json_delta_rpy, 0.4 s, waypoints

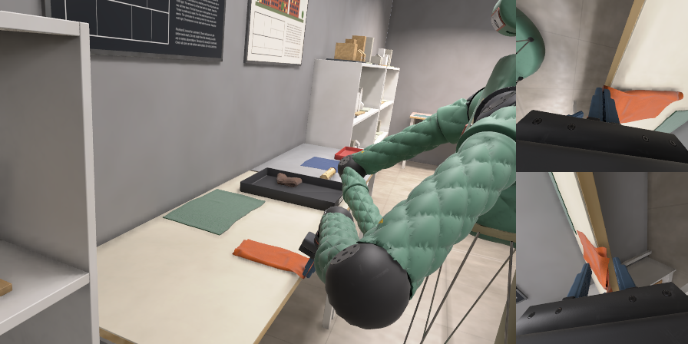R 484 99 10, 93 9 -37, -37 2 -93, 40. L 499 197 19, 34 -18 -93, 94 5 33, 2. Base. Camera 246 1229 618, 38 -88 -28, -91 -42 8

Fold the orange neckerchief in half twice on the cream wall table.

{"right": {"position": {"x": 24.3, "y": 0.6, "z": -8.4}, "rotation": {"roll": 0.1, "pitch": 0.0, "yaw": 0.5}}, "left": {"position": {"x": 0.0, "y": -0.5, "z": 0.4}, "rotation": {"roll": 0.0, "pitch": 0.3, "yaw": 0.0}, "grip": 0.00}, "base": {"forward": -0.2, "left": 0.0, "turn_left": 0.0}}
